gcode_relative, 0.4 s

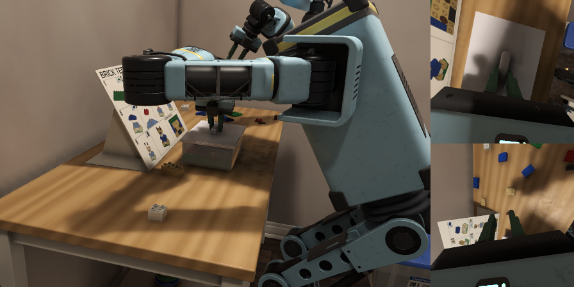R 485 -253 269, 46 4 -89, -72 -57 -40, 29. L 384 55 96, 11 -42 -90, -97 -25 0, 17. Base. Camera -87 1013 395, 42 -85 -32, -89 -46 7

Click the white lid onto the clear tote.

T2 G91 G1 X0.0 Y-0.2 Z-8.5 A0.0 B0.0 C0.0 S1.4
